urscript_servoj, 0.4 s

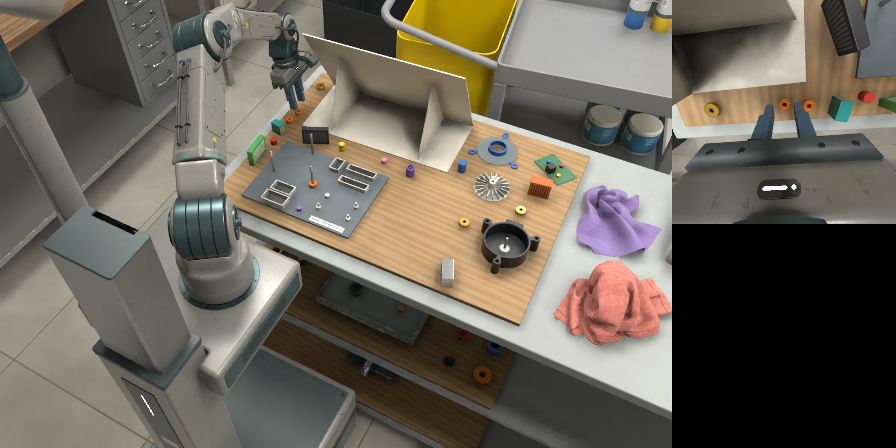R joints -35 60 -28 69 19 58 98, 666 184 58, 0 -15 -99, -100 -1 0, 28. Torso joints 524. Base. Camera -474 -606 1180, 55 33 -77, 48 -88 -3
servoj([-0.6089, 1.0403, -0.4932, 1.2125, 0.3231, 1.0207, 1.7110])
rq_move(189)
set_torso([0.524])
set_base([0.000, 0.000, 0.0000])

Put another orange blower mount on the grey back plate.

servoj([-0.6064, 1.0504, -0.4872, 1.2179, 0.3248, 0.9996, 1.7027])
set_base([0.000, 0.000, 0.0002])
